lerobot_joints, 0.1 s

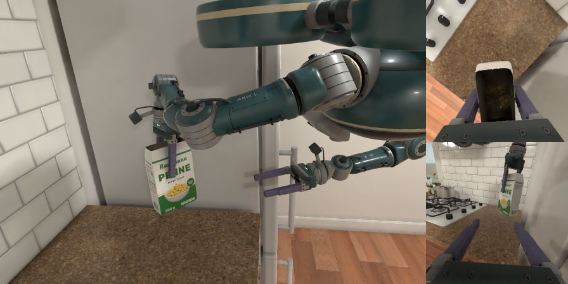R joints -3 13 -65 98 -113 -1 -65, 208 170 146, 43 90 -9, 90 -44 0, 80. L joints 58 56 -45 81 62 -107 -75, 369 382 206, -1 14 -99, 100 2 -1, 55. Torso joints 742. Camera -292 653 555, 78 -51 -37, -57 -82 -7
{"right_j1.pos": -3.3, "right_j2.pos": 13.3, "right_j3.pos": -64.8, "right_j4.pos": 97.9, "right_j5.pos": -112.6, "right_j6.pos": -1.2, "right_j7.pos": -64.6, "right_grip.pos": 100, "left_j1.pos": 58.2, "left_j2.pos": 55.7, "left_j3.pos": -45.1, "left_j4.pos": 80.9, "left_j5.pos": 61.8, "left_j6.pos": -106.5, "left_j7.pos": -75.1, "left_grip.pos": 69, "t1.pos": 741.7}

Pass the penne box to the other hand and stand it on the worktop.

{"right_j1.pos": -3.1, "right_j2.pos": 13.2, "right_j3.pos": -65.0, "right_j4.pos": 97.8, "right_j5.pos": -112.6, "right_j6.pos": -1.3, "right_j7.pos": -64.5, "right_grip.pos": 100, "left_j1.pos": 64.2, "left_j2.pos": 47.4, "left_j3.pos": -47.4, "left_j4.pos": 59.4, "left_j5.pos": 55.2, "left_j6.pos": -101.6, "left_j7.pos": -78.7, "left_grip.pos": 64, "t1.pos": 741.8}
